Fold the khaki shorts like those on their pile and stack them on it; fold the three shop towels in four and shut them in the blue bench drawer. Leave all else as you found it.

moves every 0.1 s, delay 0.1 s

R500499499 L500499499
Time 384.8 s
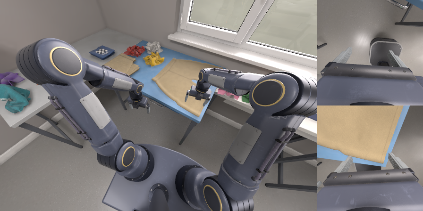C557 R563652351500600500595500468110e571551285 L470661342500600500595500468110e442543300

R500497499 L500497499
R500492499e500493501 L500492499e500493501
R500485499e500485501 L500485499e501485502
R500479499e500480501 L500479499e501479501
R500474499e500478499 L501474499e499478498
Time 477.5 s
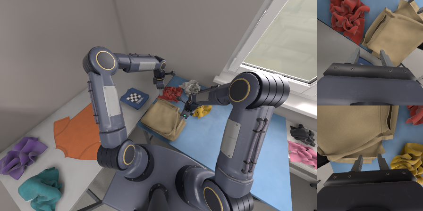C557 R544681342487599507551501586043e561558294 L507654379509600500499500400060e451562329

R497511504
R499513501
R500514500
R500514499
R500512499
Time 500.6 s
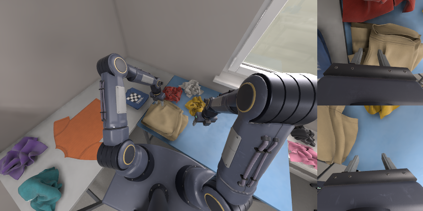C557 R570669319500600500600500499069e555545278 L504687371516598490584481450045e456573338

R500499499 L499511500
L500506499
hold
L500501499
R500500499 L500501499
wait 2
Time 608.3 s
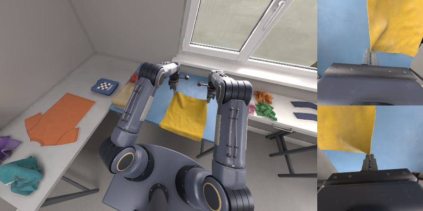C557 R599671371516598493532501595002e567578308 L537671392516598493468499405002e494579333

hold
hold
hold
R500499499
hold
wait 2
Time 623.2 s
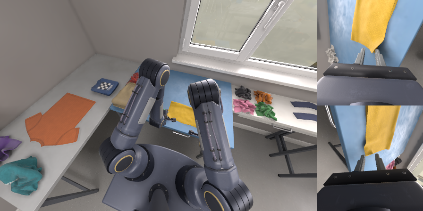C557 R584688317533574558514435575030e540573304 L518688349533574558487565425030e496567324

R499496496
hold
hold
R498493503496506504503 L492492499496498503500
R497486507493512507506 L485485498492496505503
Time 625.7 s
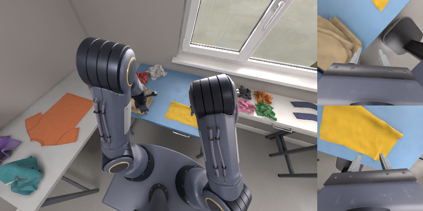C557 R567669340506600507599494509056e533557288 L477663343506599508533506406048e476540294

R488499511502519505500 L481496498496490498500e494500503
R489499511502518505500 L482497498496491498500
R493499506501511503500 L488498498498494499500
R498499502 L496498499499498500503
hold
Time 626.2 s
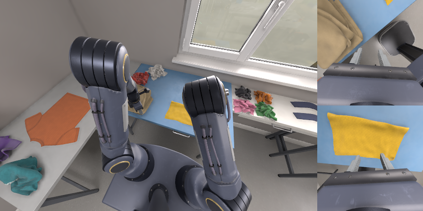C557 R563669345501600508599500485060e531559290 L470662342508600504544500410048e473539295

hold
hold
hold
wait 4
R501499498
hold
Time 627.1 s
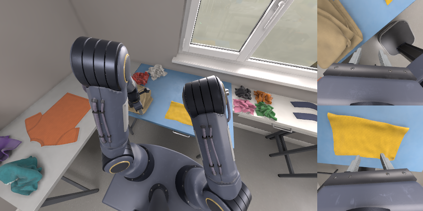C557 R563669345501600508599500485060e531559290 L470662342508600503544500410051e474539295

hold
hold
R487507507499502499497
R474513515498504499500
R467516519498505499500
R468516519498505499500
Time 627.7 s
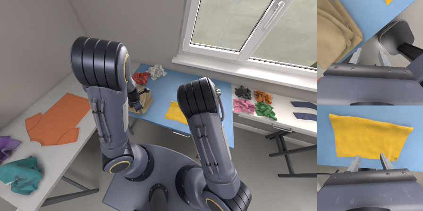C557 R556673349503600506598498481057e524566293 L470662342508600504544500410051e474539295

R469516518498505499500e479528510
R469515518498505500496e481529510
R468516519498504500500
R469516519498504499500
R470516518498505499500
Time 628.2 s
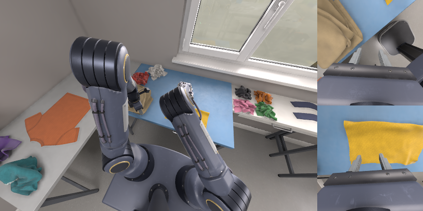C557 R539682360505600501596496473053e514581298 L470662342508600504544500410051e474539295

R471514517498505500500
R482509510
hold
R500499499500500500500
hold
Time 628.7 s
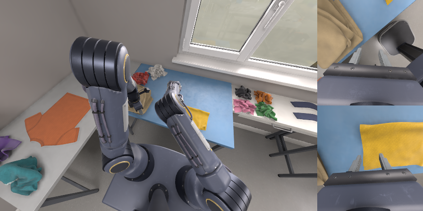C557 R529687365506600498595494468053e512588300 L470662342508600504544500410051e474539295

hold
hold
hold
R501499500
R502499500
hold
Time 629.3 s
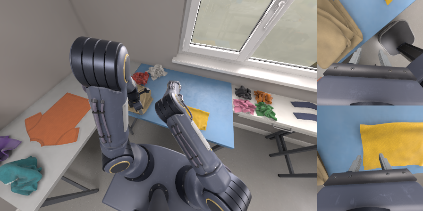C557 R529687366506600498595494468053e513589300 L470662342508600503544500410051e474539295

hold
hold
R498509499
R496519500
R496522501
R497517500e498514504
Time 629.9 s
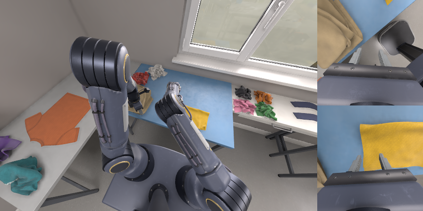C557 R528692366506600498595494468053e513593302 L470662342508600503544500410051e474539295

R499512499e497511502
R500508499
R500506499
R500506499
R501504499
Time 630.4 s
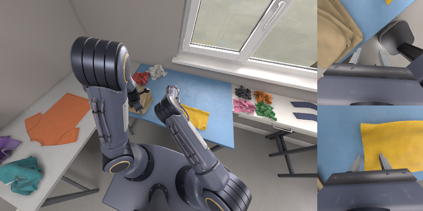C557 R528698366506600498595494468053e512596303 L470662342508600504544500410051e474539295

R501502499
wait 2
R501501499500500500493
R501501499500500499488
R501501499499500498500
R502501499499500498483
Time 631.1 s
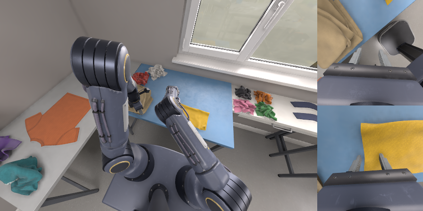C557 R528699367506600498595494468053e512597303 L470662342508600503544500410051e474540295

R503501498
R504501498500500498494
R504501498
R504501498499501498494
hold
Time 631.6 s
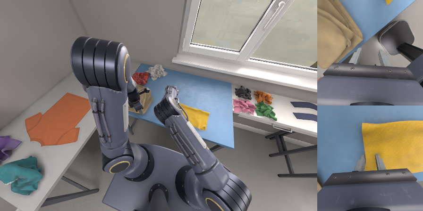C557 R528699367508600497595492469026e511598303 L470662342508600503544500410051e474540295

R503501498500500498493
hold
R503501498500500499494
R503501498499500499500
hold
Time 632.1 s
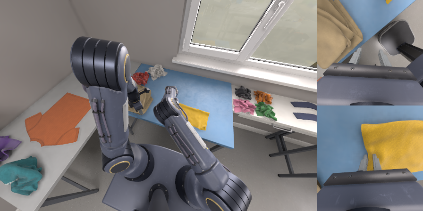C557 R528699366509600497594490468014e511598303 L470662342508600503544500410051e474539295

hold
hold
R502501498500500500494
hold
hold
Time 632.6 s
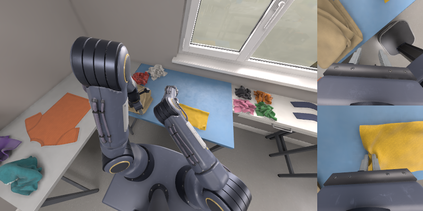C557 R529699366510599497594490469010e511598303 L470662342508600503544500410051e474540295

R501501498
R501501498500500500495
R501500498500500500495
R501501498
hold
hold
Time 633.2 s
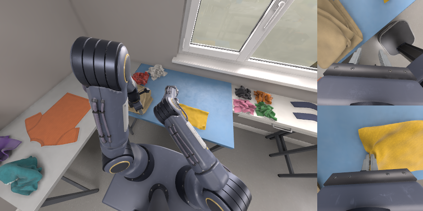C557 R529698366510599497594490468002e511598303 L470662342508600503544500410051e474540295

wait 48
R501500498
hold
hold
hold
R502494498501500501500
R504488498501500503500
R505485498501500504500
R506485497501500503500
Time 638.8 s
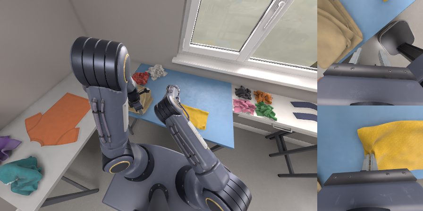C557 R530695366506600498595493468002e513594302 L470662342508600503544500410051e474539295

R505485497501500503500
R505485497501500503500
R506485497501500503500
R506486498501500503500
R503491499
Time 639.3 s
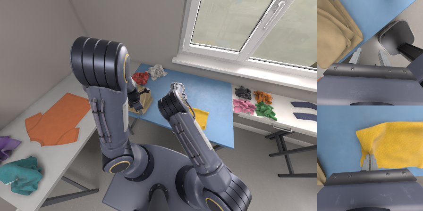C557 R533688365501600499595498468002e515587301 L470662342508600503544500410051e474539295

R501497498500500501500
hold
hold
hold
hold
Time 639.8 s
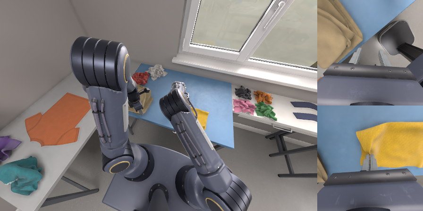C557 R533687365500600500595500468002e516585301 L470662342508600503544500410051e474539295

hold
hold
hold
hold
hold
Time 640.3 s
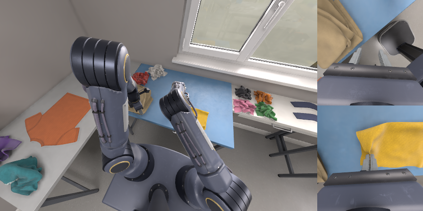C557 R533687365500600500595500468002e516585301 L470662342508600503544500410051e474539295

hold
R501507499e498507502
R501515499e498512504
R501516499
R501513499
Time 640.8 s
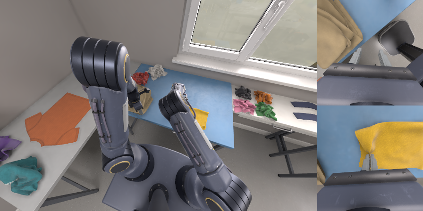C557 R533691365500600499595500468002e516588302 L470662342508600503544500410051e474539295

R500509499
R500507499500500500507
R500504499
hold
hold
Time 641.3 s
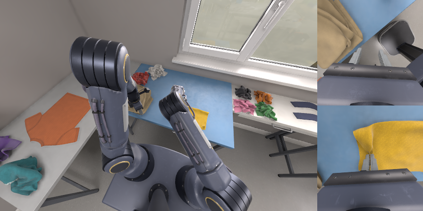C557 R533695365500600499595500468002e516590303 L470662342508600503544500410051e474539295

hold
hold
R500499499501500500507
hold
R500499499500500500509
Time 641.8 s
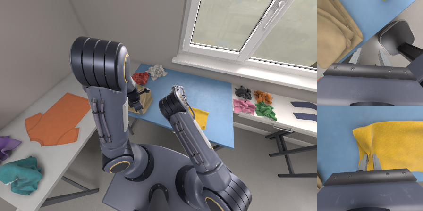C557 R533695365500600500595500468016e516590303 L470662342508600503544500410051e474539295

R500499499
R499500500500500500510
R498500500500500499500
R498499500500500499509
R497499500499500498500
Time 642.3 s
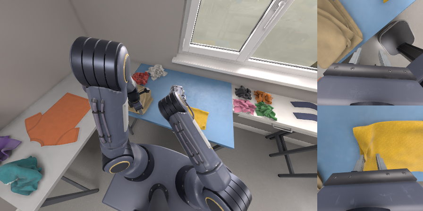C557 R532695365501600500595499468044e515591303 L470662342508600503544500410051e474539295

R496499500499500498509
R496499500499500497500
R496499501499500497509
R496499501499500497500
R496499500499500497500
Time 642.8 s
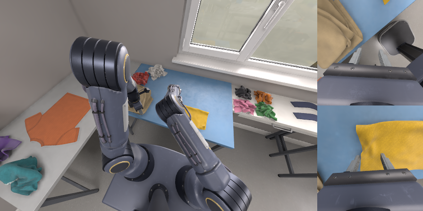C557 R530695366506600497595493468062e512594302 L470662342508600503544500410051e474539295

R497499499
hold
hold
R501501499500500499500
R501502499
R500504499
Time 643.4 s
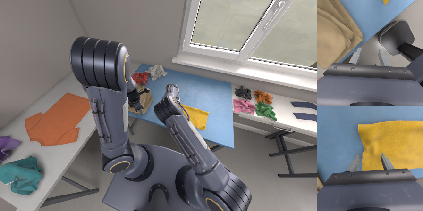C557 R529695366509600497594490468062e511596302 L470662342508600503544500410051e474539295

R500505499
R501506499
R501506499
R500504499
hold
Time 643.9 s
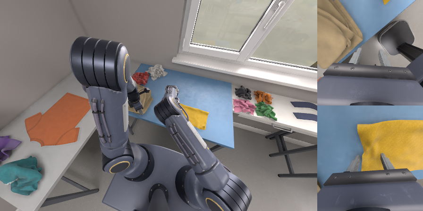C557 R529698366509600497594490468062e511597303 L470662342508600503544500410051e474539295

hold
R501501499500500500494
R501501499500500499488
R502501499
R502501498499500498482
R504501498499500497500
R504501498499500497493
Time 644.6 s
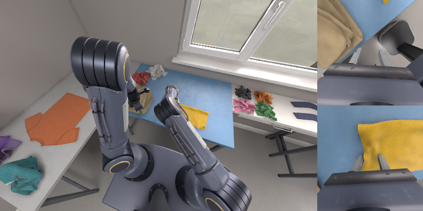C557 R529698366510599496594490469044e511598303 L470662342508600503544500410051e474539295

R504501498499501497500
R504501497499501497494
R504501497499500496500
R504501498499500496493
R504501497498500496500
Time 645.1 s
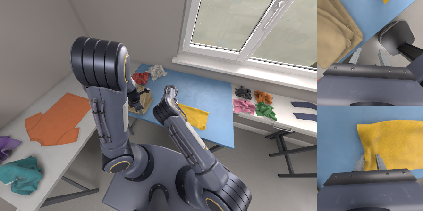C557 R529698366515599495594484469027e510600302 L470662342508600503544500410051e474539295

R504501498498500496494
R504501498498500495500
R504501498499500495494
R504501498499500495500
R503501498499501496494
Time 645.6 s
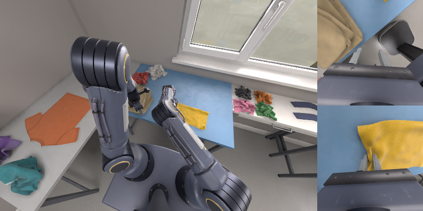C557 R530698366521597493593478469015e509602302 L470662342508600503544500410051e474539295

hold
R502502499
hold
R503502499500500500494
R503502499500500500494
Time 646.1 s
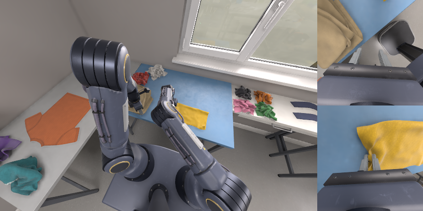C557 R530698366524597492592474469011e508604302 L470662342508600504544500410051e474539295

R503502498500500499495
R503502498500500499495
R503502498500500499495
hold
R503501498
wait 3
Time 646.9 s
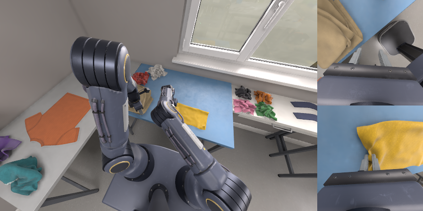C557 R530698366524597492592474470010e508603302 L470662342508600503544500410051e474539295

R505495498501500503500e501494499
R506489497502500507500
R505485497503500508500
R505485498503500508500
R505485498503500508500
